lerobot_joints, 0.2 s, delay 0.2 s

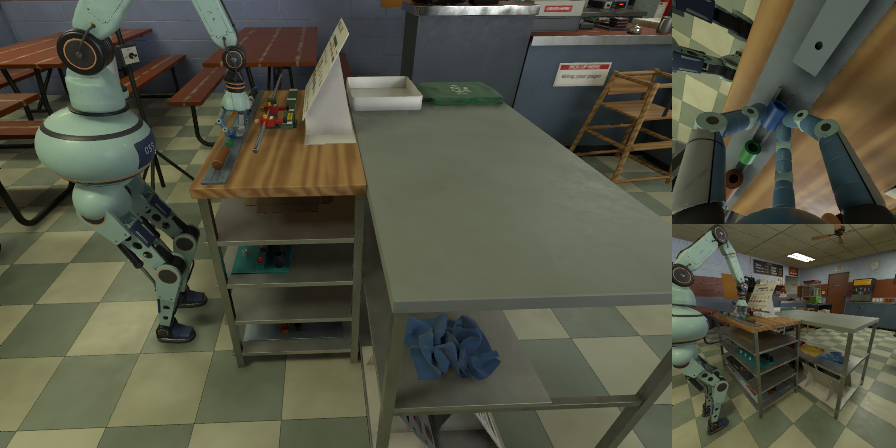R joints -8 30 123 0 27 8, 356 60 848, -12 0 -99, 99 0 -12, 12, tips 0 -30 146, 6 3 146, -5 3 146. Torso joints 286. Base. Camera 645 -1222 1332, 3 83 -56, 100 -4 0
{"j1.pos": -8.2, "j2.pos": 29.8, "j3.pos": 122.6, "j4.pos": 0.4, "j5.pos": 26.9, "j6.pos": 7.8, "grip.pos": 9, "thumb_x.pos": 0.0, "thumb_y.pos": -30.1, "thumb_z.pos": 146.2, "index_x.pos": 6.2, "index_y.pos": 2.6, "index_z.pos": 145.7, "middle_x.pos": -5.2, "middle_y.pos": 2.5, "middle_z.pos": 145.9, "t1.pos": 285.7, "forward.pos": 0.0, "left.pos": 0.0, "turn_left.pos": 0.0}

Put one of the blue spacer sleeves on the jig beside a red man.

{"j1.pos": -4.8, "j2.pos": 25.4, "j3.pos": 123.2, "j4.pos": 0.0, "j5.pos": 29.7, "j6.pos": 4.8, "grip.pos": 0, "thumb_x.pos": 0.0, "thumb_y.pos": -19.9, "thumb_z.pos": 142.5, "index_x.pos": -6.3, "index_y.pos": -3.4, "index_z.pos": 137.4, "middle_x.pos": 7.6, "middle_y.pos": -4.5, "middle_z.pos": 137.3, "t1.pos": 285.7, "forward.pos": 0.0, "left.pos": -0.1, "turn_left.pos": 0.0}
